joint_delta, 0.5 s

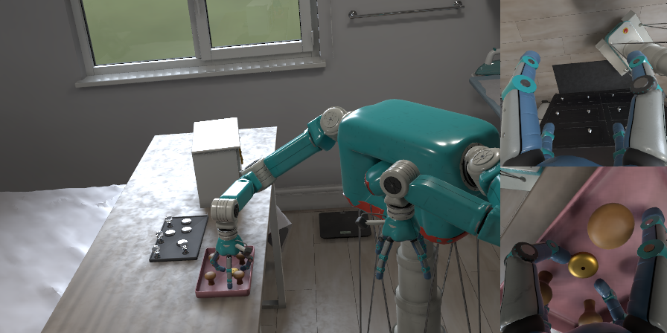R joints 42 43 -37 90 57 -98 78, 507 -307 12, 0 -1 -100, 77 -64 1, 44, tips 0 -29 111, 86 0 116, 0 29 111, -85 0 117. L joints 67 68 -40 127 -79 108 -16, 375 253 249, 0 2 -100, 0 -100 -2, 126, tips 0 73 123, 73 0 123, 0 -73 123, -73 0 123. Torso joints 490. Base. Camera 1284 1073 1065, -49 -77 -41, -81 58 -11

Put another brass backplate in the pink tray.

R511501504505508481506501t500499500i511500491m500501500r490500492 B500500500
